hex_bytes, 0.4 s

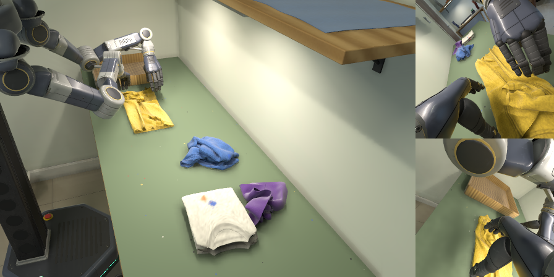R -408 703 1423, 0 100 0, -9 0 100, 90, tips 15 -6 124, 21 100 126, 4 99 125, -12 100 121, -28 100 105. L -274 707 1528, 0 100 0, -38 0 93, 96, tips 15 13 123, 21 -104 125, 4 -106 125, -12 -107 122, -28 -105 102. Base. Camera 1563, 1 56 83, 100 -1 0

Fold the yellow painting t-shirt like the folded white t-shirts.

7A581761E8007FE8880EA800800800800800800800800800800800800800800800788ABE6A0808802720000800800800800800800800800800800800800800800800800800800
